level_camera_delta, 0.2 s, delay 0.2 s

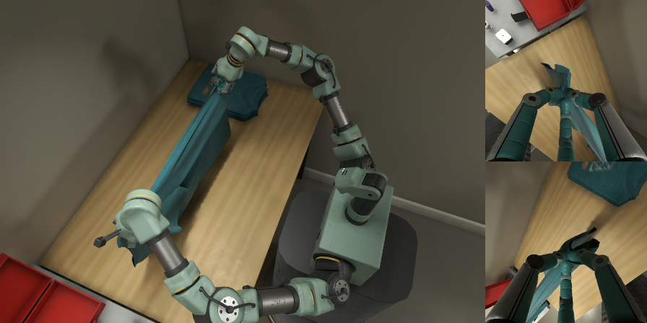R -106 888 902, -42 90 16, 83 44 -33, 2, tips 0 -5 146, 6 8 146, -11 6 144. L -335 887 349, -42 89 16, -83 -45 33, 1, tips 0 5 146, 7 -8 146, -8 -6 141. Base. Camera 1297, -2 84 54, 100 3 0

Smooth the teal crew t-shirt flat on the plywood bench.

R538445484504500509530t500528479i469477469m530483475 L538446485504500509526t500473480i469523469m521513483 B500500500
